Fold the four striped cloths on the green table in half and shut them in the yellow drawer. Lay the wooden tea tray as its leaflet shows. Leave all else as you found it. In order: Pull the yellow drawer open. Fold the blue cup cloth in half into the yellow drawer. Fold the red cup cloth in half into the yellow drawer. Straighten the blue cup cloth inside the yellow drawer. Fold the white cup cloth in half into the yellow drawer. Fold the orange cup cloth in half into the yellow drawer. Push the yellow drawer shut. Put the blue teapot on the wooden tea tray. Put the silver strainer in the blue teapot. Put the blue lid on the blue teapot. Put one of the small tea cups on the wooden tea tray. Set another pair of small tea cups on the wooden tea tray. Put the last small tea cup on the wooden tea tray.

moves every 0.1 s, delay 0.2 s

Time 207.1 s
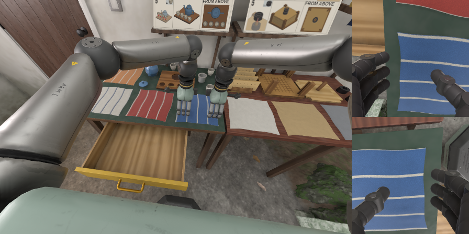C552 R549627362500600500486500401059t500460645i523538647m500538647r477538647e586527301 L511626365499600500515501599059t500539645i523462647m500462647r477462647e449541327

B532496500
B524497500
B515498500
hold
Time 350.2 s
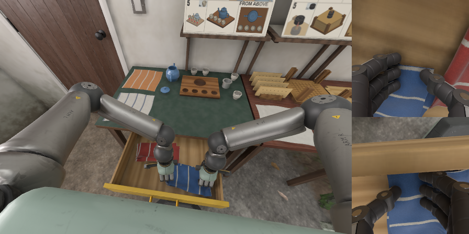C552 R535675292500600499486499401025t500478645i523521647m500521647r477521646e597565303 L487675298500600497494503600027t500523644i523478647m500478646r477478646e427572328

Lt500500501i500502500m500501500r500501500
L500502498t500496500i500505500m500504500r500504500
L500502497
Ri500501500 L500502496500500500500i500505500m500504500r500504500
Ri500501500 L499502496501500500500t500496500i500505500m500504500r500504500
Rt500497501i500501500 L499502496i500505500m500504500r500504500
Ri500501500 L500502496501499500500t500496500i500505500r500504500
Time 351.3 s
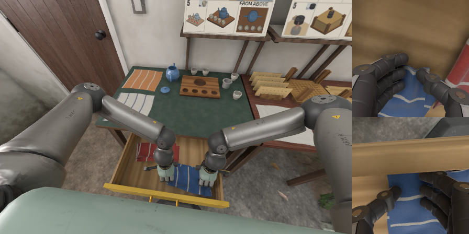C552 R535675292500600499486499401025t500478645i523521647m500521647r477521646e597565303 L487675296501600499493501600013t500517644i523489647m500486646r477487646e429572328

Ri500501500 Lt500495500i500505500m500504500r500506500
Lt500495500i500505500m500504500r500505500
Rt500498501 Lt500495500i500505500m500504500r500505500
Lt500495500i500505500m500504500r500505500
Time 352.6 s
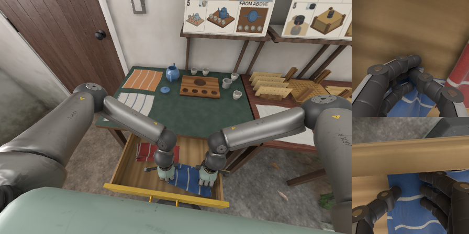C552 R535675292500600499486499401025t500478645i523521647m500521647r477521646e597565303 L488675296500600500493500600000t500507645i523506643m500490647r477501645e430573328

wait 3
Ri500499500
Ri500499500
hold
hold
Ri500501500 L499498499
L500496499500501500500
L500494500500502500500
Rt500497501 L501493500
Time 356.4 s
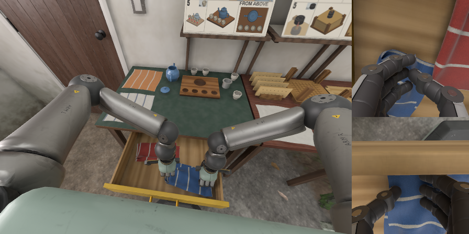C552 R535675292500600498493498400025t500478645i523521647m500521647r477521646e597565303 L489666299500600500500500600000t500506643i523498646m500491647r477498646e430566329

R499503499499496500500 L501499505501501499500
R499503499499496501500 L501500504
R499503499499496501500i500499500 L501500504500500500500t500499500m500504498
R500503499499496500500 L501499504
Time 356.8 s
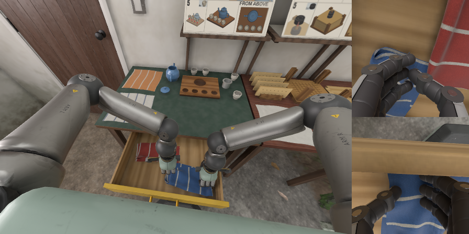C552 R535675292500600498499498400025t500478645i523521647m500521647r477521646e596565303 L490666302500600500501500600000t500506643i523498646m500491647r477498646e429565329

R500504499499497500500 L501499503
Lm500504499
R499503498500499500500 L500500500
Rt500497501
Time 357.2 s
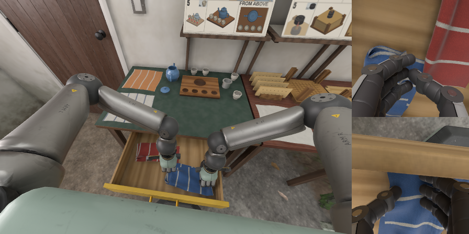C552 R535675292500600498504498400024t500479645i523521647m500521647r477521646e597565303 L491666304500600500501500600000t500506643i523498646m500491647r477498646e429565329

hold
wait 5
R500503499499501500500 L499500498t500501500i500499500m500502498r500498500
R500504499499502500500 L499500497500499500500t500508501i500491501m500496499r500491501
R499504499499504500500 L499500496500498500500t500516501i500482501m500488499r500482501
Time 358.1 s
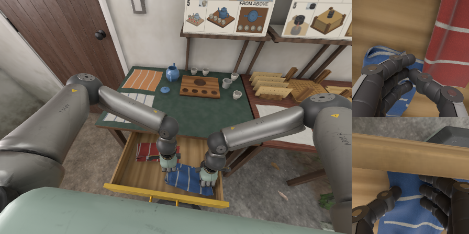C552 R535675292500600499504499400024t500478645i523521647m500520647r477521646e596565303 L491666304500600500501500600000t500506644i523498646m500492648r477498646e429565329

R500504499499504500500 L500500495500498500500t500519501i500482500m500487499r500481500
R500504499499505500500t500496502 L500501495500498500500i500485500m500487500r500485500
R500504498499505500500 L500501495500498500500
R500504498499505500500 L500500494500498500500m500496500
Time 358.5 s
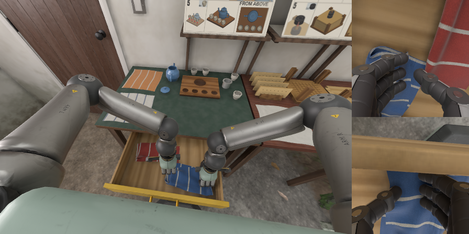C552 R535675292500600498500498400024t500479644i523520646m500520647r477521646e597565303 L490667302500600500498500600015t500517645i523485647m500484647r477485647e429566329

R501504499499505500500 L500500494500497500500
R501505499499505500500 L500500495
R501505499499505500500 L500500495500498500500
R501505498499504500500 L500501495500498501500
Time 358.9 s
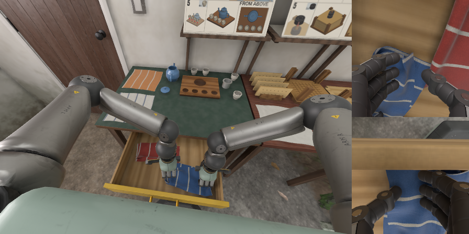C552 R535675292500600498493498400024t500478645i523520646m500520647r477521646e597565303 L490667300500600500495500600032t500525645i523476647m500476646r477476647e430567329

R502505498499504500500i500501501 L500501496500498501500
L500500498500499500500
Rt500495502
Ri500502501
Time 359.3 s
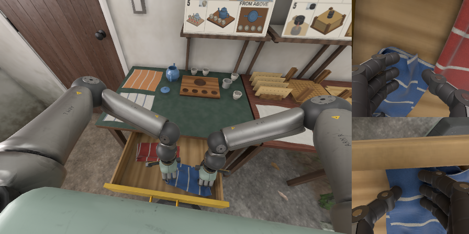C552 R535675293499600498487498401024t500479645i523520646m500520647r477521646e597566303 L490667299500600500492500600032t500526645i523476647m500476646r477476647e431568329

hold
Lt500499500i500501500m500501500r500501500
Ri500503501 L501501498t500497500i500502500r500502500
L503504497499499500500t500499500i500501500r500501500
L504506496e504503500
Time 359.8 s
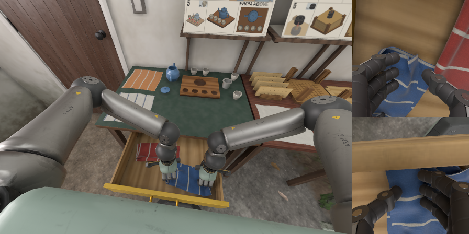C552 R535675293499600498486498401024t500479645i523519647m500520647r477521646e597566303 L490667298500600500492500600032t500526645i523476647m500476646r477476647e431568329

R502504498t500494502 L503506496499499500500e504502500
Ri500504501 L502507498499499500500
L501507499
L501507499499500500500
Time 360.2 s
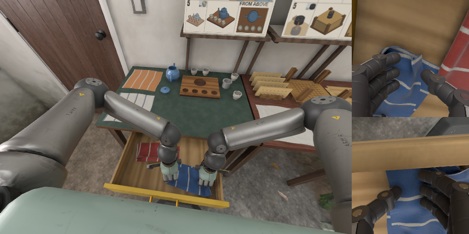C552 R535675292499600498486498401024t500479645i523520647m500520647r477521646e597566303 L491670297500600499491501600030t500524645i523477647m500477646r477478647e433569329

R502503498 L501508499
L500508499
L499506499
Ri500502500
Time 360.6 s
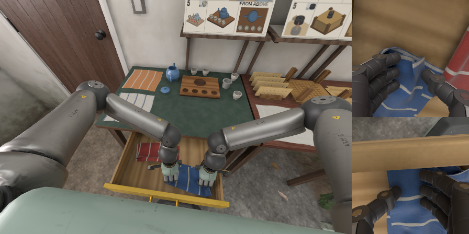C552 R535675292499600498486498401025t500478645i523521647m500520647r477521646e597566303 L492673297500600497490503599030t500524645i523477647m500477646r477478647e433572329

L500500500
hold
hold
Ri500501500 Lt500499500i500502500m500501500r500502500
Rt500496501 Lt500496500i500505500m500504500r500505500
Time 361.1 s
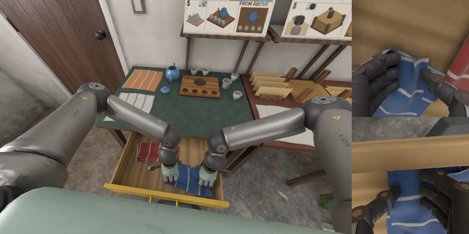C552 R535675292499600498486498401025t500478645i523522647m500520647r477521646e598566303 L492675297500600497490503599030t500524645i523477647m500477646r477478647e433573328

Ri500500501
Ri500500501 Lt500496500i500505500m500504500r500505500
Lt500496500i500505500m500504500r500505500
Lt500496500i500505500m500504500r500505500
Ri500500499 Lt500496500i500505500m500504500r500505500
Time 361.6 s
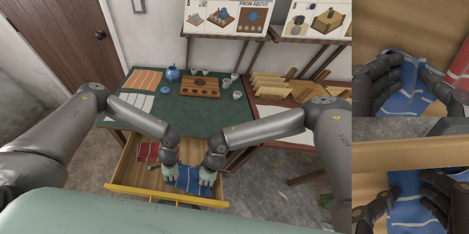C552 R535675292499600498486498401025t500478645i523521647m500520647r477521646e598566303 L492675297500600497490503599022t500521645i523482647m500481646r477483647e433573328

Lt500496500i500505500m500504500r500505500
Lt500496500i500505500m500504500r500505500
Lt500496500i500505500m500504500r500505500
Lt500496500i500505500m500504500r500505500
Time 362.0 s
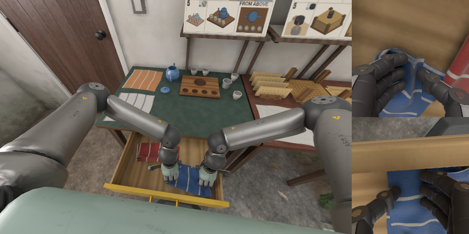C552 R535675292499600498486498401025t500478645i523521646m500520647r477521646e598566303 L492675297500600497490503599014t500517645i523488647m500485646r477488647e433573328

Rt500497501i500499500 Lt500496500i500505500m500504500r500505500
Lt500496500i500505500m500504500r500505500
Lt500496500i500506500m500505500r500506500
Lt500496500i500506500m500505500r500506500
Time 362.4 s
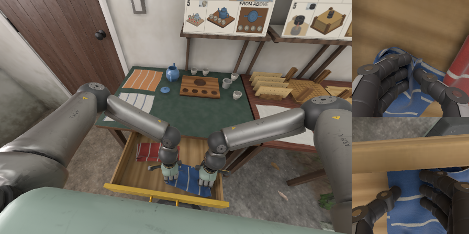C552 R535675292499600498486498401025t500478645i523521646m500520647r477521646e598566303 L492675297500600497490503599005t500513645i523493647m500490646r477493647e433573328

Lt500495500m500505500
Lt500495500m500506500
Lt500498499m500507499
Lt500497499m500503499
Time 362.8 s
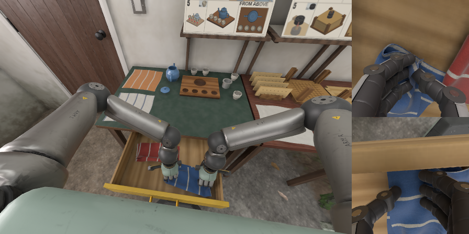C552 R535675292499600498486498401025t500478645i523520646m500520647r477521646e598566303 L492675297500600497490503599001t500511646i523498648m500492648r477499647e433573328

Lt500491496i500505498m500506497r500504498
Rt500497502i500500501 Lt500485494i500507497m500509496r500506497
Lt500482492i500509496m500511495r500508496
Lt500483492i500507496
hold
Rt500497501 Lt500485492
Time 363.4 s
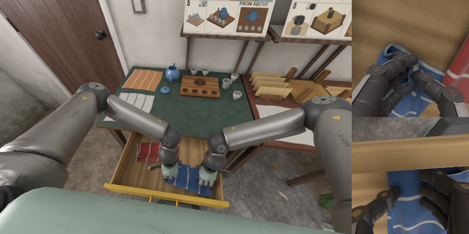C552 R535675292499600498486498401025t500478645i523521647m500520647r477521646e598566303 L492675297500600497490503599000t500509645i523503646m500492648r477503645e433572328

Li500502499
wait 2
L500498500
L500496500501501500500
L500494501
L501492501501502500500
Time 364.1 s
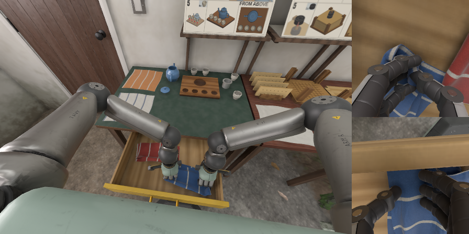C552 R535675292499600498486498401025t500478645i523520647m500520647r477521646e598566303 L492675297500600497490503599000t500508645i523506644m500491648r477504645e433572328

L501492501
L501492501500502500500
L500491501501502500500
Ri500500499 L500491501
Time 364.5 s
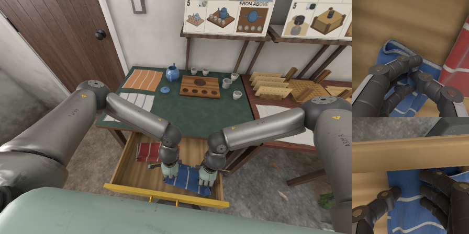C552 R535675292499600498486498401025t500478645i523520647m500520647r477521646e598566303 L492672298500600499493501600000t500508645i523507643m500491648r477504645e433570329

L501492501501501500500
L501492501500502500500
L500493501
Ri500500501 L500494500501501500500
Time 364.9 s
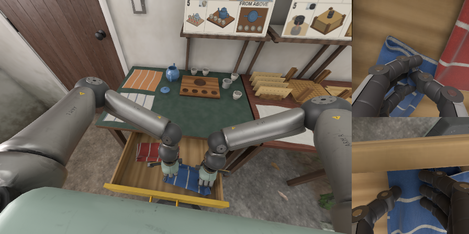C552 R535675292499600498486498401025t500478645i523520646m500520647r477521646e597566303 L492668298500600500495500600000t500508645i523507643m500491648r477504645e433568329

Rt500497501
hold
L499499500
hold
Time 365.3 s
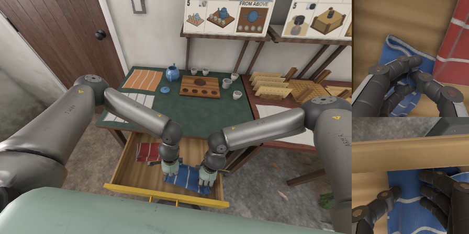C552 R535675292499600498486498401025t500478645i523520647m500520647r477521646e597566303 L493666298500600500497500600000t500508645i523507643m500491648r477504645e434566330

L499500500
Ri500501500 L499501502500501500500
L499501503500503500500
L500501504500504500500
L500502505500504500500
L499502506500504500500
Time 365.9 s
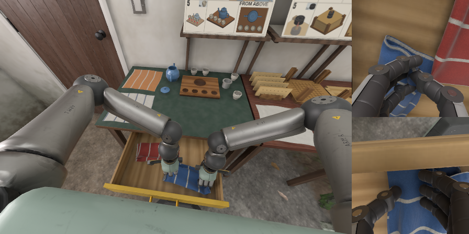C552 R535675292499600498486498401025t500478645i523520647m500520647r477521646e597566303 L492667299500600500499500600000t500508645i523507643m500491648r477504645e433566330

L499501504500503500500
L499500502
hold
Ri500501500 L500500500500500500500
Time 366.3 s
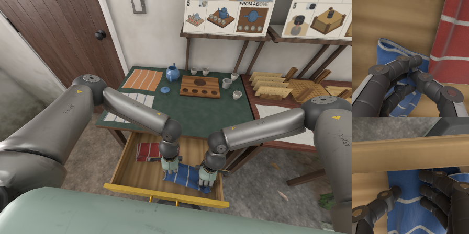C552 R535675292499600498486498401025t500478645i523520647m500520647r477521646e597566303 L492668302500600500505500600000t500508645i523507643m500491648r477504645e432566330

hold
Rt500497500 Lt500486493
Lt500494496i500493502m500506497r500496500
Lt500508499i500479503m500493498r500482501
Rt500497501 Lt500518500i500473503m500485498r500475501
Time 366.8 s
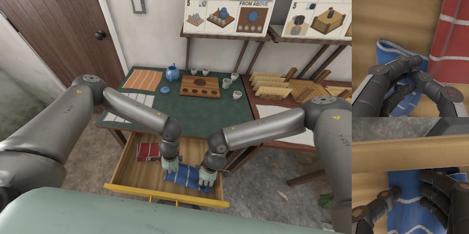C552 R535675292499600498486498401025t500478645i523520646m500520647r477521646e597566303 L492668302500600500505500600000t500508645i523507643m500491648r477504645e432566330

Lt500520501i500476502m500484499r500477501
Rt500500501i500499500m500498500r500499500 Lt500515501i500481501m500488500r500483501
Rt500504499i500498499m500497499r500497499 Li500490500
Rt500508498i500496499m500495499r500495499 Lt500503500m500499500r500496500
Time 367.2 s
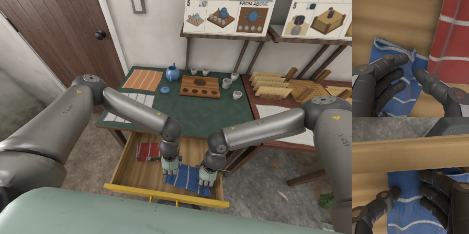C552 R535675292499600498486498401025t500478644i523520646m500520647r477521646e598566302 L492668302500600500505500600021t500519645i523485646m500480646r477483646e432566329

Rt500507498r500496499
Rt500504499
Rt500501500r500499500
Rt500499501i500500501m500499500
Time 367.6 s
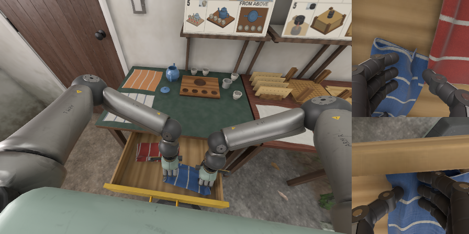C552 R535676292499600498486498401017t500483643i523518645m500517646r477517646e597566302 L492668302500600500505500600034t500527645i523475646m500475646r477475646e432566329

Rt500498501r500501501
Ri500501501m500500501
Rt500497502 L500499499
Rm500501500 L499496499500501500500
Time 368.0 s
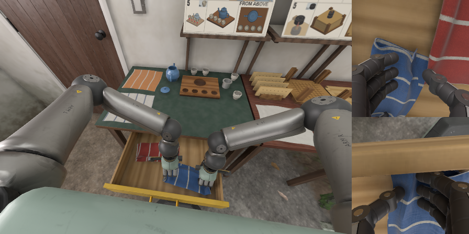C552 R535676292499600498486497401015t500483643i523517646m500516646r477517646e597566302 L492668302500600500505500600034t500527645i523475646m500475646r477475646e432566329

L498493498500502500500
L497491498500503500500
L497491497500503500500
L498491497500503500500e500488502
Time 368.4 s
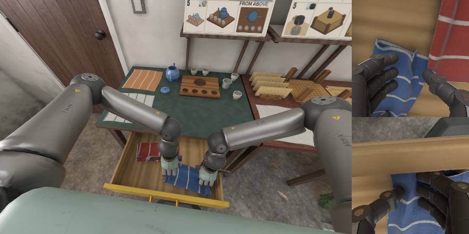C552 R535676292499600498486498401016t500483643i523517646m500517646r477517646e597566302 L492666302500600500507500600034t500527645i523475646m500475646r477475646e432565330

L498492498e502485502
L499495499500501500500
hold
hold
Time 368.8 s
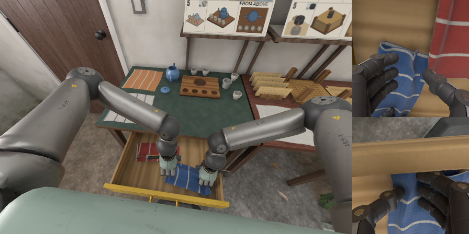C552 R535676292499600498486498401016t500483644i523517646m500517646r477517646e597566302 L491662301500600500511500599034t500527645i523475646m500475646r477475646e432561330

hold
L502503499500499500500t500498500i500502500m500502500r500502500
L503507499t500495499
L503510500501498500500t500498500i500501500m500501500r500501500
L503511500501497500500t500497499m500501500r500501500
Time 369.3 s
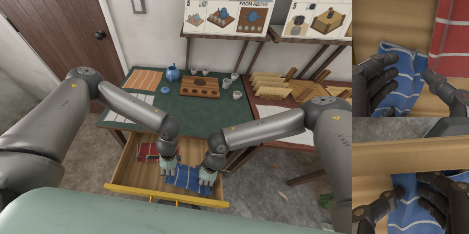C552 R535676292499600498486498401016t500483644i523517646m500517646r477517646e598566302 L491663301500600500511500599034t500527645i523475646m500475646r477475646e432561330

L503512499500497500500t500501500i500501500
L502513500500498500500
L501513500
L500512499500499500500
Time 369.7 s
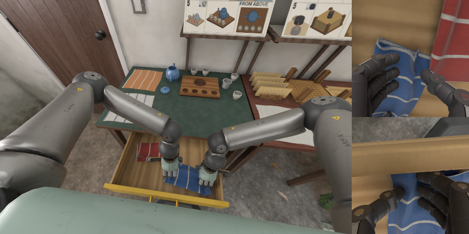C552 R535676292499600498486498401016t500483644i523517646m500517646r477517646e597566302 L493668301500600500507500600029t500524645i523476646m500477646r477477646e434565330

L500510499
L500509499
hold
hold
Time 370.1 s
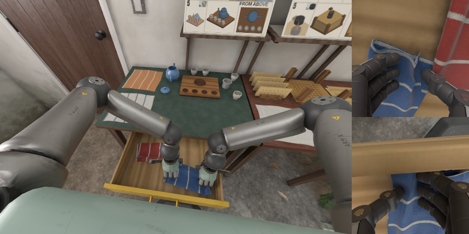C552 R535676292499600498486498401016t500483644i523517646m500517646r477517646e597566302 L493673301500600500506500600030t500525645i523477646m500477646r477477646e434568329

hold
L500500500
R500501499
L500501499
hold
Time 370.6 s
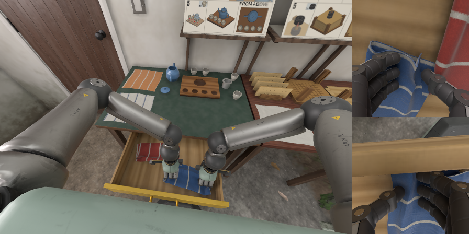C552 R535676292499600498486498401016t500483644i523517646m500517646r477517646e597566302 L493675301500600500506500600030t500525645i523477646m500477646r477477646e434569329

L500501499
hold
R500501499 L499501499
R500500499500498500500 L499501498500499500500
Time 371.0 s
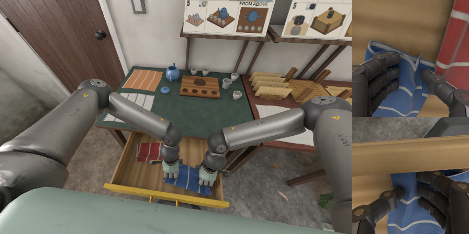C552 R535676292499600498486498401016t500483644i523517646m500517646r477517646e597566302 L493675301500600500506500600030t500525645i523477646m500477646r477477646e435570329

R500501499500497500500 L498501496500497500500
R499501499500496500500m500499501 L498500493500496500500i500499501
R498501499500495500500 L497500491500495500500
R498501499499494500500 L497501490500494500500i500498501
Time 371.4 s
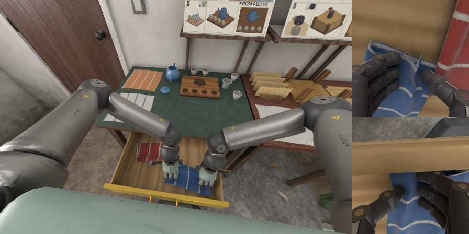C552 R535676292499600498488498401017t500482644i523517646m500517646r477517646e597566303 L493676300500600500504500600029t500525645i523478646m500478646r477477646e434570329

R498500500499493500500 L497501489500493500500i500498501
R498501500500493500500i500499500 L497501489500493500500m500499501
R498501499500493500500 L497501489501494500500i500497501m500498501
R498500499500494500500 L498501491501495500500
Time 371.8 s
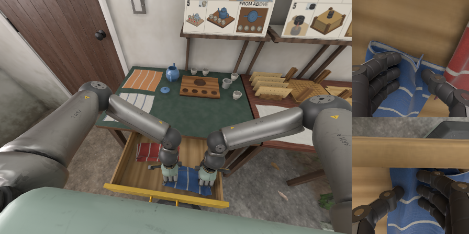C552 R534675292500600497496497400017t500482644i523517646m500516647r477517646e596566303 L492676297500600500495500600029t500525645i523479646m500478646r477477646e434572329

R498501499500496500500r500499500 L498501492500495500500i500496502
R499501499500497500500 L499501494r500499501
R499500499500498500500 L499501496500498500500m500497501
Li500495501
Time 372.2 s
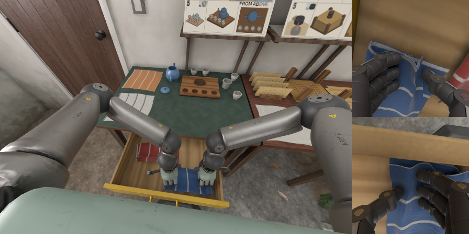C552 R534675292500600497505497400017t500482644i523517646m500516647r477517646e595565304 L491676293500600500486500599029t500525645i523478646m500478646r477477646e435573328

Rt500499500 L499501498
hold
hold
hold
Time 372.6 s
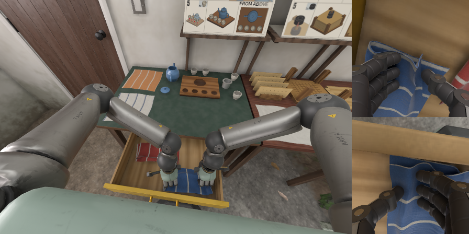C552 R533675292500600498506498400017t500482644i523517646m500516647r477516646e595565304 L491675292500600500485500599030t500525645i523477647m500477647r477477647e435574328

L500499499
Lt500499500i500500501m500501500r500502500
L500500500t500496501i500505500m500506500r500506500
Lt500496500i500506499
L499500501t500495500i500507499m500506499r500506499
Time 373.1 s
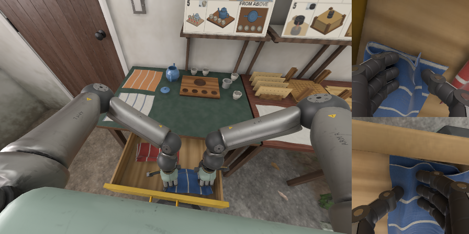C552 R533675292500600498506498400017t500482644i523517646m500516647r477516646e595565304 L491675292500600500485500599031t500525645i523475647m500476647r477477647e435573328

L499500501t500495500i500506500m500506500r500506500
L499500501t500495500i500505500m500506500r500506500
L500499501t500495500i500505500m500505500r500505500
L500499501t500495500i500505500m500506500r500506500
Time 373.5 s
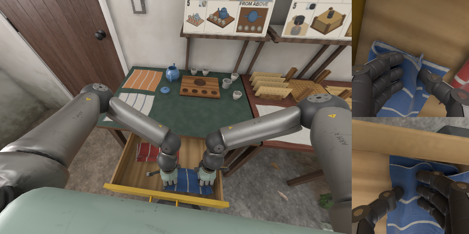C552 R533675292500600497506497400017t500482644i523517646m500516647r477516646e595565304 L490675293500600500485500599017t500519645i523483647m500484647r477485647e434573328

L499500501t500495500i500505500m500506500r500506500
L499500501t500495500i500505500m500506500r500506500
Lt500495500i500505500m500506500r500506500
Lt500495500i500505500m500506500r500506500
